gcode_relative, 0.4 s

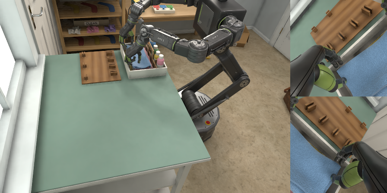R 557 -95 885, -23 0 -97, 96 18 -22, 31, tips 15 24 124, 24 70 125, 7 70 125, -10 40 66, -22 39 60. L 559 113 887, -23 1 -97, -96 16 22, 32, tips 15 -24 124, 24 -70 125, 6 -70 125, -10 -40 66, -21 -39 60. Base. Camera 816 1180 1682, -22 -68 -70, -97 24 7

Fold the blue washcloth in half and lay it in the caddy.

T1 G91 G1 X4.7 Y-0.3 Z18.0 A0.1 B-0.7 C0.0 S37.5
T1 M100 (thumb) -0.1 -3.6 -0.1
T1 M100 (index) 0.0 1.5 0.0
T1 M100 (middle) 0.0 3.2 0.0
T2 G91 G1 X5.0 Y-0.6 Z18.5 A0.0 B-0.7 C0.1 S37.1
T2 M100 (thumb) -0.1 1.2 0.0
T2 M100 (index) 0.0 -2.0 0.0
T2 M100 (middle) 0.0 -3.0 0.0
